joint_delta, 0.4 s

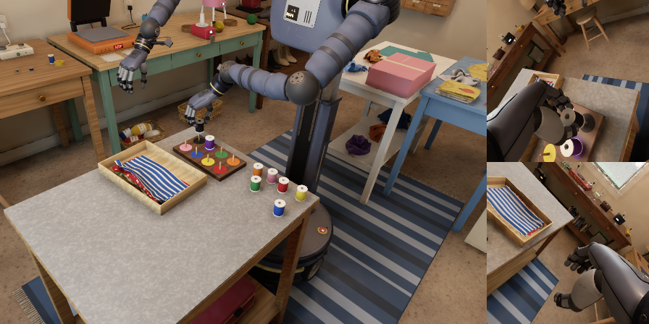R joints 56 84 -90 99 76 -15 5, 479 -439 952, 8 3 -100, 95 28 9, 52, tips 15 13 124, 21 80 125, 3 80 126, -13 80 122, -27 83 109. L joints 53 -3 -101 87 18 -66 71, 382 -190 883, 0 0 -100, -81 59 0, 26, tips 15 -26 124, 21 -67 125, 4 -68 125, -13 -61 122, -28 -63 109. Torso joints 833. Base. Camera 1101 669 1525, -61 -53 -59, -69 72 7

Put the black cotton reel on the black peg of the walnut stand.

R500500500500503500497499t500500500i500500500m500500500r500500500l500500500 L491499504493493503495485t501487497i499508498m500506498r500500500l500499500 B500500500
